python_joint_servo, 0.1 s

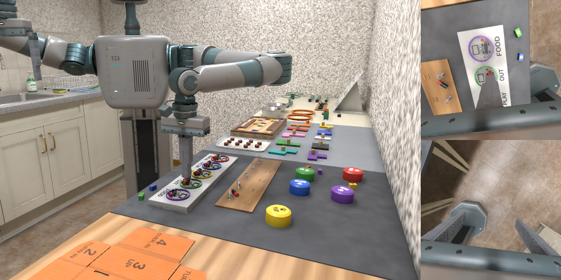R joints 128 56 -99 123 -60 97 -112, 441 -280 315, 0 0 -100, 0 -100 0, 128. L joints 86 47 -92 107 -94 86 -142, 581 252 53, -1 0 -100, -39 -92 1, 0. Torso joints 693. Base. Camera 1416 322 387, -96 0 -27, 0 100 0
right.servo_j([2.234, 0.975, -1.733, 2.153, -1.050, 1.693, -1.962])
right.gripper.move(0.128)
left.servo_j([1.509, 0.819, -1.606, 1.876, -1.632, 1.505, -2.483])
left.gripper.move(0.000)
torso.move(0.693)
base.move(0.000, 0.000, 0.000)

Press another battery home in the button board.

right.servo_j([2.233, 0.974, -1.734, 2.152, -1.050, 1.693, -1.962])
left.servo_j([1.497, 0.818, -1.610, 1.872, -1.644, 1.494, -2.483])
